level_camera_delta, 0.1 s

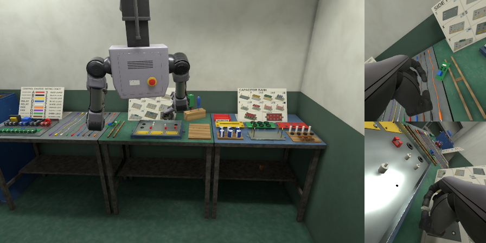R -138 788 1842, -7 97 23, -100 -9 5, 1, tips 15 33 108, 22 55 110, 5 45 63, -12 43 56, -28 40 51. L -620 592 1634, -1 100 0, 19 0 -98, 9, tips 15 -29 108, 22 -63 110, 5 -44 74, -11 -40 66, -27 -38 60. Base. Camera 1599, 0 40 92, 100 1 0

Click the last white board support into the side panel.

R539478497500517500499t501505498i500495497m500500500r500499500l500500500 L501500500500500500499t500499500i500500500m500500499r500500499l500500500 B500500500
